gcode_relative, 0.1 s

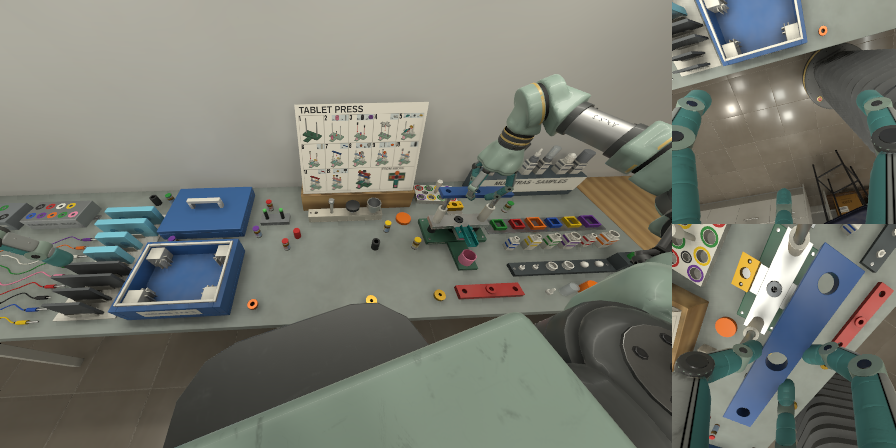R 409 -544 252, 0 1 -100, -96 28 0, 41, tips 0 -32 147, 22 16 145, -22 15 145. L 328 328 451, 0 0 -100, 0 -100 0, 142, tips 0 82 147, 71 -41 147, -71 -41 147. Base. Camera 97 -25 682, 59 -20 -78, -31 -95 0

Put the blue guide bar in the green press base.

T1 G91 G1 X-0.4 Y-9.9 Z0.8 A0.1 B0.1 C0.0 S26.5
T1 M100 (index) 0.1 -1.2 0.0
T1 M100 (middle) -1.1 -1.2 0.0
T2 G91 G1 X0.1 Y-0.3 Z0.1
